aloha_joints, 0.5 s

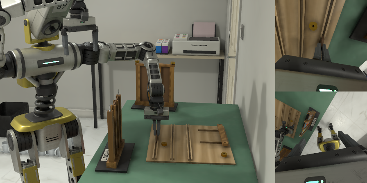R joints 142 6 -100 77 -38 99 -109, 340 31 489, 0 0 -100, 0 -100 0, 110. L joints 69 83 -97 111 -103 65 -10, 334 399 50, 0 0 -100, -66 -75 0, 5. Torso joints 471. Base. Camera 1604 -609 762, -78 55 -30, 58 81 -1
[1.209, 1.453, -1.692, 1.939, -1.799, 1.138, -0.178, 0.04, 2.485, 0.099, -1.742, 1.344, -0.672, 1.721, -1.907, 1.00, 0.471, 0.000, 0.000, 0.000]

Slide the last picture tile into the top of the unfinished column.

[1.233, 1.477, -1.665, 1.968, -1.778, 1.185, -0.184, 0.05, 2.485, 0.100, -1.742, 1.345, -0.672, 1.721, -1.906, 1.00, 0.471, 0.000, 0.000, 0.000]
